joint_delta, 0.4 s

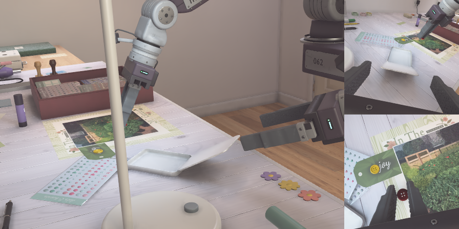R joints -2 66 49 -6 40 14, 688 -182 56, 42 -6 -91, -14 -99 0, 21. L joints 25 53 112 98 67 15, 528 145 101, 59 -73 -34, -78 -63 0, 108. Torso joints 576. Camera 929 702 358, -37 -88 -31, -91 41 -5

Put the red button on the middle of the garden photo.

R600553417558519373496
